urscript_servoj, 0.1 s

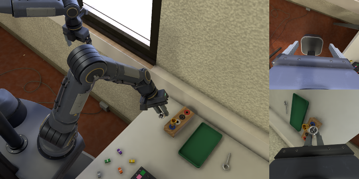R joints -5 20 -34 112 120 -39 -1, 387 -488 103, 5 -52 -85, -33 79 -51, 15. L joints -38 35 -3 80 -15 77 41, 446 -15 229, 0 0 -100, 0 -100 0, 110. Torso joints 412. Camera -206 -678 1092, 52 30 -80, 49 -87 0
servoj([-0.0887, 0.3503, -0.5932, 1.9599, 2.0928, -0.6739, -0.0105]) # right
rq_move(221) # right
servoj([-0.6627, 0.6134, -0.0456, 1.4020, -0.2637, 1.3437, 0.7096]) # left
rq_move(0) # left
set_torso([0.412])

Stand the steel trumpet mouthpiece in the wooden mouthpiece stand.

servoj([-0.0115, 0.4410, -0.5244, 1.8001, 2.1776, -0.8309, -0.3776]) # right
rq_move(255) # right
